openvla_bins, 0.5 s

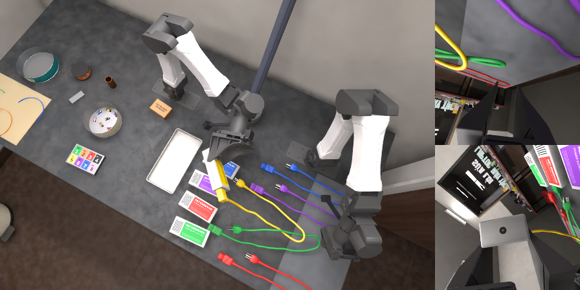R -8 49 788, -32 93 -20, 46 33 82, 58. L 353 314 828, -7 82 58, 100 8 0, 32. Camera 962, 0 -29 -96

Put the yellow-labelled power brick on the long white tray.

128 128 128 128 128 128 162 130 128 136 139 131 125 109
